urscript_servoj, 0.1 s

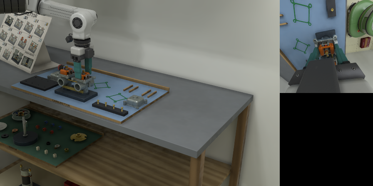R joints -52 80 107 127 -71 -83 13, 624 -60 121, 0 0 -100, -100 1 0, 55. Torso joints 534. Base. Camera -581 -1080 705, 78 48 -39, 53 -85 2
servoj([-0.9030, 1.3930, 1.8705, 2.2139, -1.2453, -1.4445, 0.2253])
rq_move(107)
set_torso([0.534])
set_base([0.000, 0.000, 0.0000])

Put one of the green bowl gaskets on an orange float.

servoj([-0.9017, 1.4008, 1.8562, 2.2224, -1.2596, -1.4528, 0.2202])
rq_move(85)
set_base([0.000, 0.000, -0.0001])
